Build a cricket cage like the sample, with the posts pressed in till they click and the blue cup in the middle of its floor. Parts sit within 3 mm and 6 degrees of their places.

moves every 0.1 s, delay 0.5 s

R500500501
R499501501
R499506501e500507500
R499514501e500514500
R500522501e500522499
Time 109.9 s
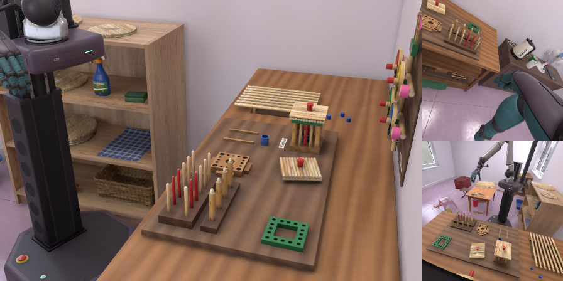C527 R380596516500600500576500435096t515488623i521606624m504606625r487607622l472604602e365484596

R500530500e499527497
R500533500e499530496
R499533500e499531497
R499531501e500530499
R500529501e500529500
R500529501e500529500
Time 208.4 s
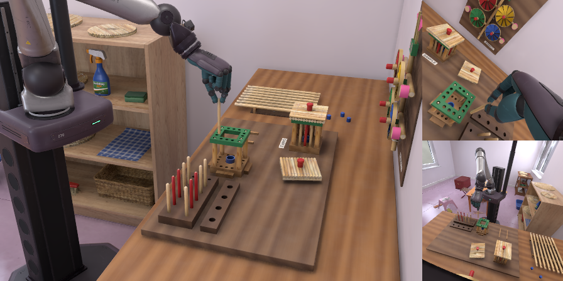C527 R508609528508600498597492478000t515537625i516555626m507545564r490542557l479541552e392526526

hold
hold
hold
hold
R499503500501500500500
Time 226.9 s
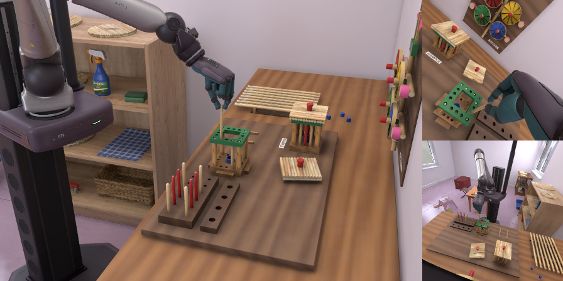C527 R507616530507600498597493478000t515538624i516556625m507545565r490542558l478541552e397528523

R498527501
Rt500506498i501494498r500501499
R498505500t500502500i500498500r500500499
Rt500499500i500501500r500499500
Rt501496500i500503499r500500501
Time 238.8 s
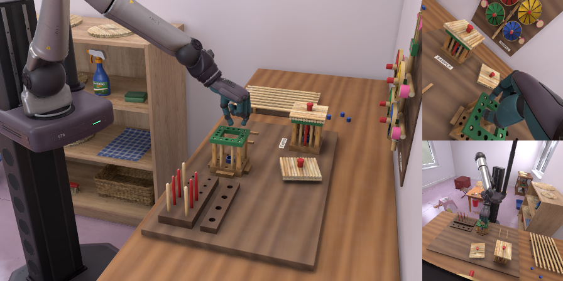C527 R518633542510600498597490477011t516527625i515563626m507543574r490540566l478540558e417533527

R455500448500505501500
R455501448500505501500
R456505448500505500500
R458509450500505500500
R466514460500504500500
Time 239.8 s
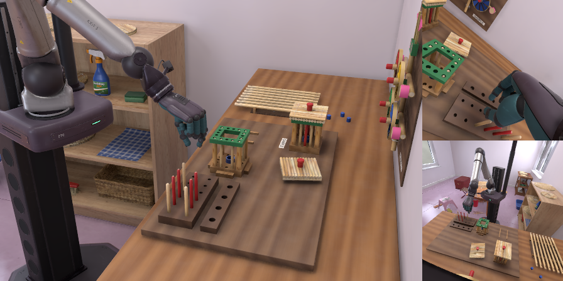C527 R488632505509600497593491466006t515531624i515562626m507543574r490540566l478539559e390526525

hold
hold
R499499500
hold
R499503500
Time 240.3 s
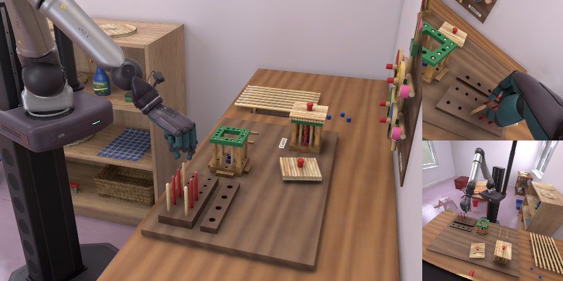C527 R483636499508600497593491464006t515531624i515562626m507543574r490540566l478539559e389527524

R499509500
R499515501
R499517501e538494531
Re534495532
hold
R498500499500501500500
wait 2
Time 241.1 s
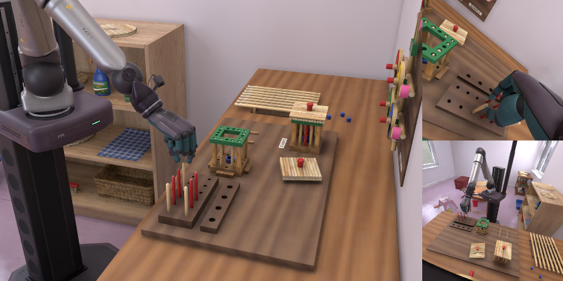C527 R483639499508600497593491464006t515531624i515562626m507543574r490540566l478539559e393526527

hold
Rt500504500i501494500
hold
Rt500504500i501493499
Rt500504500i500493499
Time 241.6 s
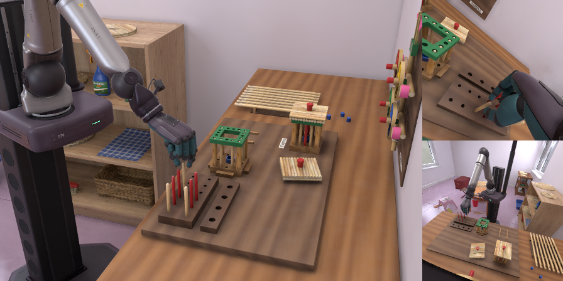C527 R483642499508600497593491464006t515531624i515562626m507543574r490540566l478539559e402525534

Rt500501500i500496500
Rt501504498i501496498m500500499r500500499
Rt501507497i501493497m500500497r500500497l501500497
Ri501494497
R499497501t500508498i501493498m500500497r500500497
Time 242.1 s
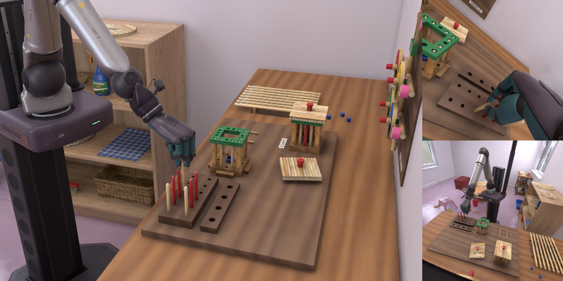C527 R483642499508600497593491464000t515535624i516556626m507543574r490540566l478539559e402525534

R499490501m500500497r500500497l501501498
R500484500m500500497l501501498e490496506
R499480500t501507498m500500497r500500497l500500498e495493517
R500475500500499500500t502507498i501492497m500500497l500500498e500491531
R501462504500498500500e497489544
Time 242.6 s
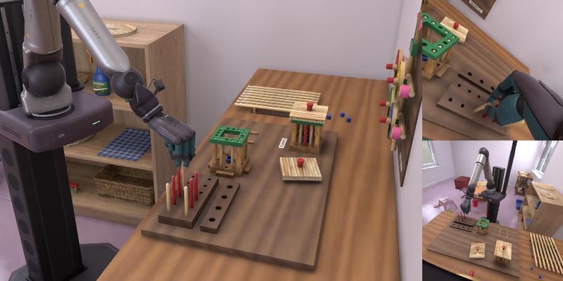C527 R483642499508600497593491464000t515536624i516554625m507543572r490540563l479539557e402525534

R503450508500497500500m500501498r500501498l500501499
R507441516500497500500
R512440525500497501500
R519447536501497501500i501493498m500500499r499502499l500501499
R526457545501497501500
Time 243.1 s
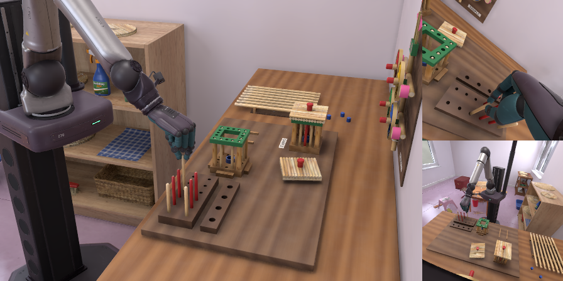C527 R483635499509600496593491464000t514536624i516554626m507544567r490540559l479540553e399523538

R532471553500496500500
R535482558500496500500
R534490558500496500500
R532495555500497500500
R531499554500497499500
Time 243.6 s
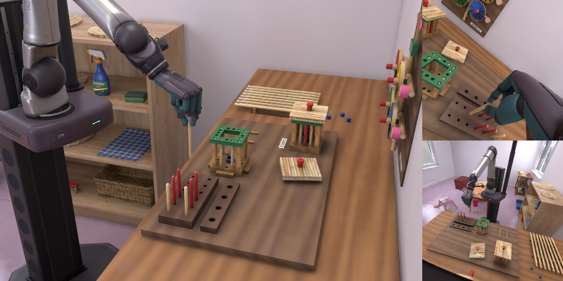C527 R488615507508600497595491469000t515536624i516554626m507544565r490542557l478541552e394519554

R533501556500496499500e524506532
R532504554500496499500e525508534
R526508545e524509532
R518510532500497500500e519508524
R509507518
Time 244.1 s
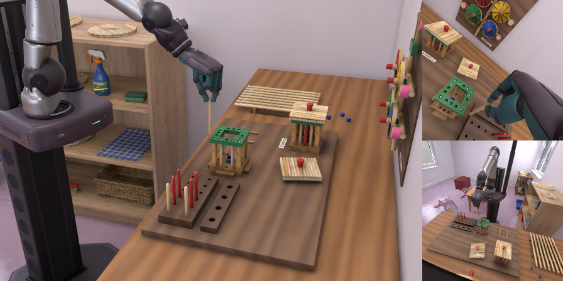C527 R501609528508600497596492473000t515536624i516554626m507544565r490543557l478541552e395519561

R503504508
hold
hold
hold
R498504500500500499500
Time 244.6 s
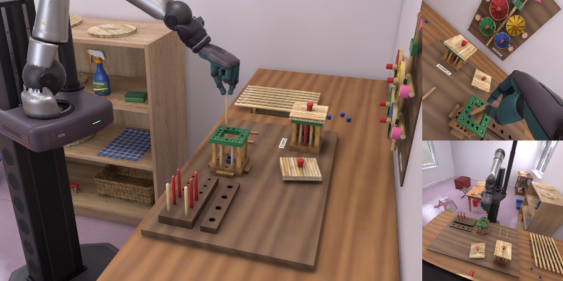C527 R512611545508600498597491477000t515536624i516554626m507544565r490543557l478541552e404522572

R498507499501500498500
R498509499e504501502
R499508499
hold
R499503500
hold
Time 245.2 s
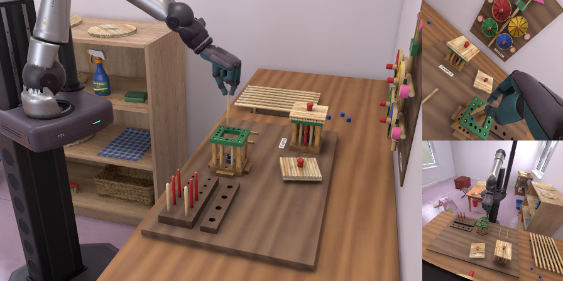C527 R513612547508600498597491478000t515536624i516554626m507544565r490543557l478541552e405523574

hold
hold
R499512500
R499526500e515506505
R499543500e526510502
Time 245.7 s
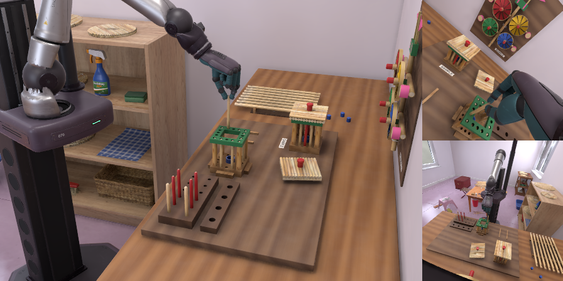C527 R513615546510600499597490478000t515536624i516554626m507544565r490543557l478541552e407523574

R499553499e531511492
R498552499e530509481
R498543498e524506473
R498527498e515504477
R498514499t502505499i501494498e508502485
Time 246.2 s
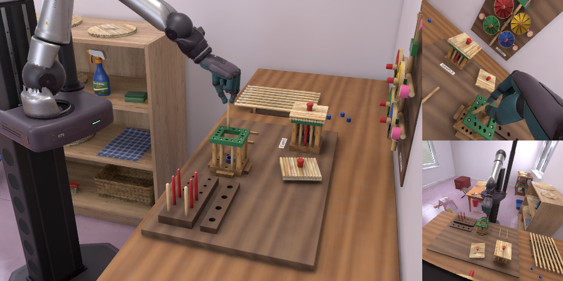C527 R513620546510600499597490478000t515536624i516554626m507544565r490543557l478541552e408524574

Rt500502500i500498500e503501493
Rt500499500i500501500
Rt500496500i500503500
Rt500494500i500504499
Rt500492501i499507499m500499503r500500503l500500502
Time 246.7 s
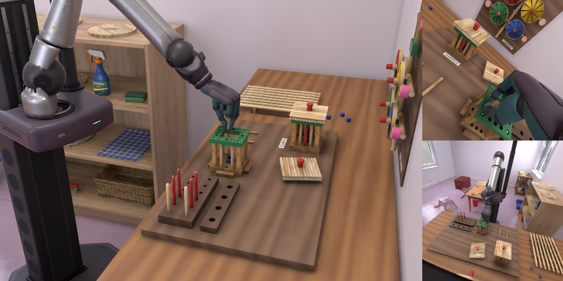C527 R513637546510600499597490478000t515536624i516554626m507544565r490543557l478541552e418527568

Rt500491501i499505499m500498504r500500504l500500503
Rt500490502m500499507r500498505l501498505
R498500501r500499503l500499503
R498495501t501492501m499501504r500500502
R498489499t501492501r500500502l500500502
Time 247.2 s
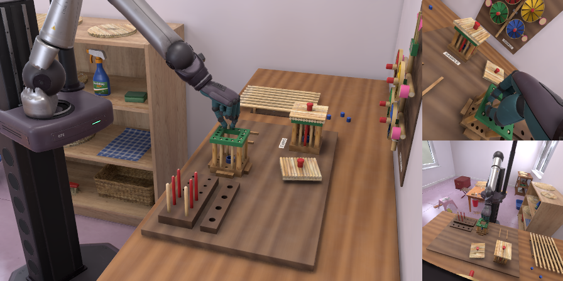C527 R513637546510599499597490478001t515535623i516558626m507544565r490543557l478541552e419527567

R496483493500501500500t501493501m500501502
R492479482500502500500t500502500r500500502
R486481466500504500500t500507500m500500501r500500501e487493493
R480486451499505500500r500499501l501500501e487492479
R477492440500506500500t500505500e489493470
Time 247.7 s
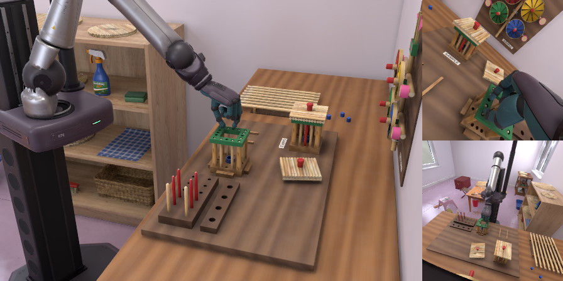C527 R513637546510600499597490478010t515527624i515563625m506543573r490542563l478540557e419527567

R475495434500506500500r500499501l501499501
R474498433500506500500
R474498432500506500500
R473500433499506500500
R474501432499506501500
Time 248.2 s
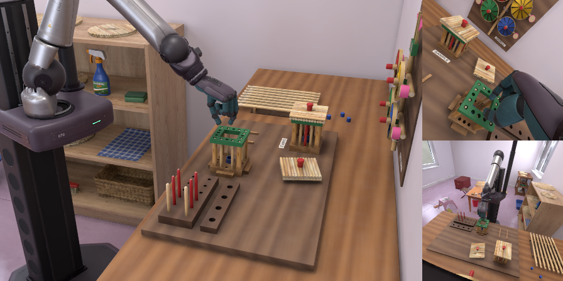C527 R509631536510600498596490474008t516530625i515563625m506544574r490541565l478540559e415525568

R473504433500506501500
R474507435500506501500
R479513447500505500500e507506470
R484517461
R490516477500502500500
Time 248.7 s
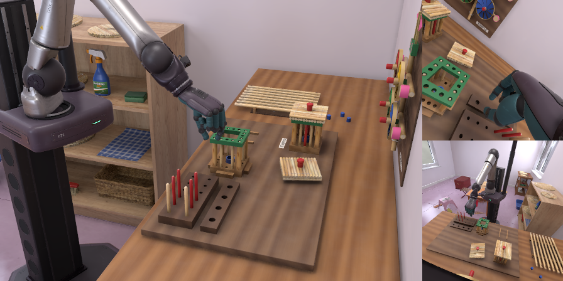C527 R500630510509600497594490467006t516532625i515563625m506544574r490540566l479539560e412524556

hold
hold
hold
hold
hold
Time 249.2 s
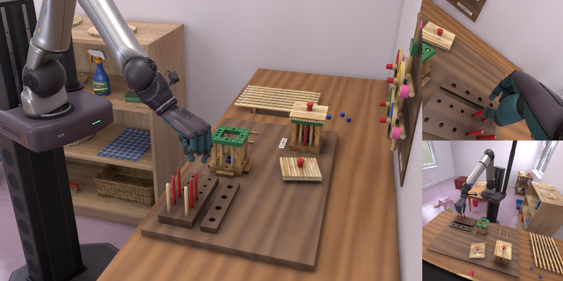C527 R492634489508600497592491461006t516532625i515563625m506544574r490540566l479539560e414526546

R499505500
R498511500
R498515500
R498516500
hold
hold
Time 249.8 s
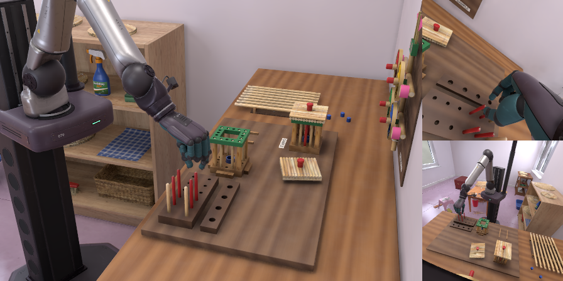C527 R491636487508600497591492460006t516532625i515563625m506544574r490540566l479539560e415527543

R498502500
hold
hold
Rt499505500i500497501
hold
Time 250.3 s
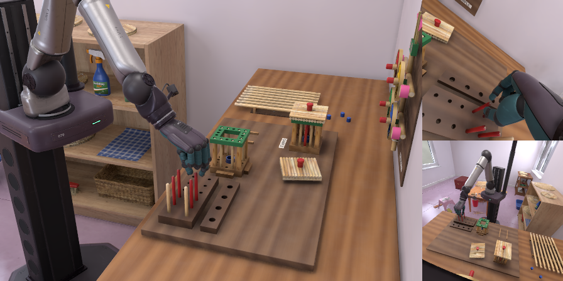C527 R491641487508600497591492460006t516532625i515563625m506544574r490540566l479539560e417528540

Rt500505500i501495500
Rt500505500i501493500
Rt500505500i501494500
Rt500502499i500497499
Rt501506497i501493497m500500498r500500498l500500498
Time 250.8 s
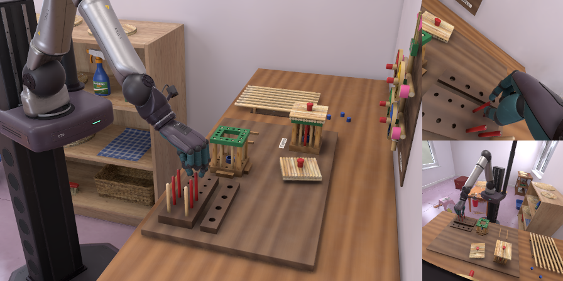C527 R491642487508600497591492460003t515534625i515562626m506544574r490540566l479539560e417528539

Rt501508497i501492497m500500497r500500497
R499497500t501509497m500500497l501500497
R499486500m500500497r500500497
R500471501m500500497r500500497l501501497
R502453503500499499500t501508498i501492497m500500497r500500497
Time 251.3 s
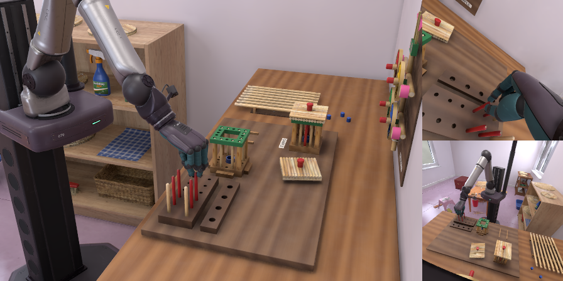C527 R491642487508600497591492460000t515537625i516557626m506544574r490540566l479539560e417528540

R504441507500497500500
R508436515500496500500m500500497r500501498l500501498
R514437525500495500500
R521446536500495500500
R528457546500495500500m500501498r500501498l500501499
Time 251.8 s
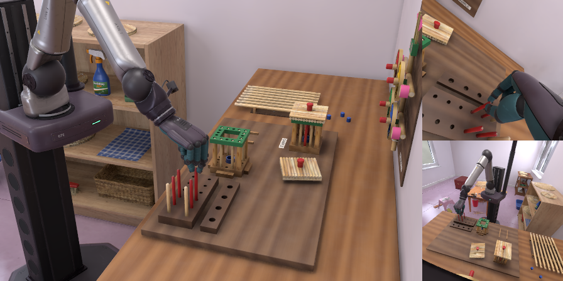C527 R491639487508600497591492460000t515538624i516557626m506544570r490540562l479539556e416527541

R533471553500495501500
R537482558500494500500
R538491561500494500500e511505527
R539496562500494500500e518508533
R539499562500495500500e523512540
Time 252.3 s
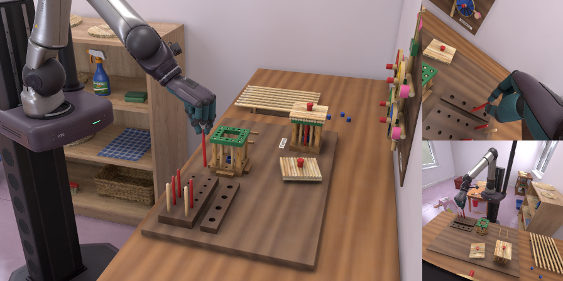C527 R496615495509600497593491466000t515538625i516556626m506544566r490541559l479541553e409523554

R538501560500495500500e524514540
R531506550500496499500e521513532
R523510538500496499500
R512509522
hold
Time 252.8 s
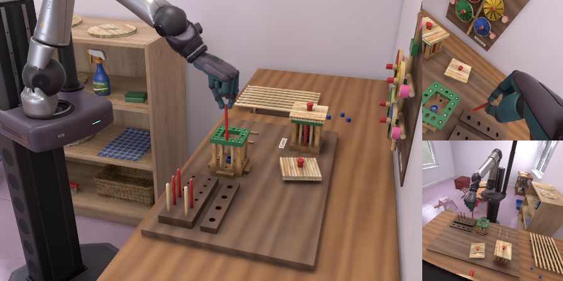C527 R511609517508600497596492473000t515538625i516556626m506545565r490541557l478542552e410523564

R501502504
hold
hold
hold
R498502500500500502500
